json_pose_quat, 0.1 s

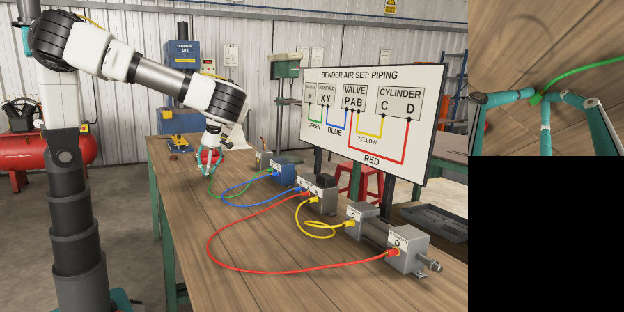R 514 35 17, 0 33 -95, -100 -2 -1, 13, tips 0 -28 200, 5 1 200, -5 2 200. Camera -57 -1014 419, 54 80 -27, 83 -56 0
{"arm": {"position": [0.514, 0.035, 0.017], "rotation": [0.118, -0.705, 0.690, 0.115], "gripper": 0.013, "thumb": [0.000, -0.028, 0.200], "index": [0.005, 0.001, 0.200], "middle": [-0.005, 0.002, 0.200]}}

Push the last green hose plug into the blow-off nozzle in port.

{"arm": {"position": [0.515, 0.034, 0.008], "rotation": [0.119, -0.704, 0.691, 0.115], "gripper": 0.000, "thumb": [0.000, -0.022, 0.200], "index": [0.003, 0.001, 0.199], "middle": [-0.002, 0.002, 0.199]}}
